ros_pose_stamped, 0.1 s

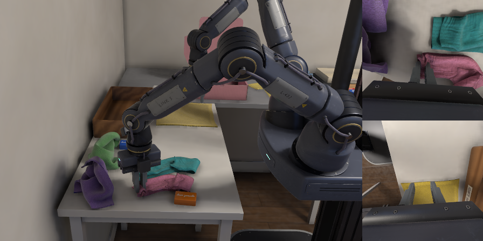R 399 -212 910, 0 0 -100, 100 -1 0, 36. L 576 177 786, 1 0 -100, -89 -45 0, 9. Base. Camera 489 971 1371, -3 -91 -42, -100 2 3
right_pose: {position: {x: 0.3990, y: -0.2116, z: 0.9098}, orientation: {x: 0.711, y: 0.704, z: 0.001, w: 0.001}}
right_gripper: {position: 0.0360}
left_pose: {position: {x: 0.5763, y: 0.1768, z: 0.7858}, orientation: {x: -0.851, y: 0.525, z: -0.004, w: 0.000}}
left_gripper: {position: 0.0088}
base: {forward: 0.0000, left: 0.0000, turn_left: 0.000}

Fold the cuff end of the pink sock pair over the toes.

right_pose: {position: {x: 0.3991, y: -0.2115, z: 0.9099}, orientation: {x: 0.711, y: 0.704, z: 0.001, w: 0.001}}
left_pose: {position: {x: 0.5714, y: 0.1745, z: 0.7820}, orientation: {x: -0.851, y: 0.526, z: -0.002, w: -0.001}}
left_gripper: {position: 0.0082}
base: {forward: -0.0002, left: -0.0002, turn_left: 0.000}
